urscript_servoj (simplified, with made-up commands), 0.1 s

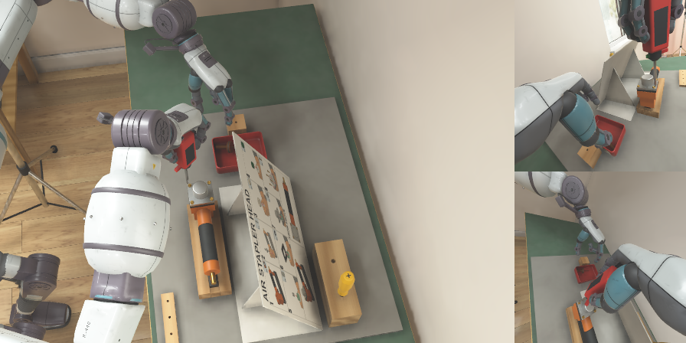R joints 142 21 -73 103 92 -75 28, 642 168 318, 1 -1 -100, 53 85 0, 35, tips 26 29 153, 28 85 155, 5 83 154. L joints -16 98 62 111 117 -47 -6, 690 353 191, 7 -35 -94, -84 49 -24, 48, tips 22 -11 153, 22 -104 155, 9 -54 93. Torso joints 273. Base. Camera 816 -545 1465, -1 50 -87, 100 4 2
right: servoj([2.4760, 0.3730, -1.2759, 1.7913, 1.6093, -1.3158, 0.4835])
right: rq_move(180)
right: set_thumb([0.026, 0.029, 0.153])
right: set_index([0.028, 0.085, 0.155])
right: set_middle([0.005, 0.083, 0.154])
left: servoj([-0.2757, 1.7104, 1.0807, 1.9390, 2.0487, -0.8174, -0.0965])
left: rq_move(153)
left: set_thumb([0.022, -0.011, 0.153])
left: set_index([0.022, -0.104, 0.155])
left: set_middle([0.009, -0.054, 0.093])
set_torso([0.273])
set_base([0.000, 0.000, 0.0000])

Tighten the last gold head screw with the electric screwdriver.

right: servoj([2.4918, 0.3632, -1.2571, 1.7675, 1.6318, -1.3356, 0.4660])
right: rq_move(212)
right: set_thumb([0.026, 0.066, 0.140])
right: set_index([0.029, 0.059, 0.146])
right: set_middle([0.006, 0.072, 0.150])
left: servoj([-0.2748, 1.7086, 1.0811, 1.9407, 2.0479, -0.8181, -0.0959])
left: rq_move(154)
left: set_middle([0.009, -0.055, 0.092])
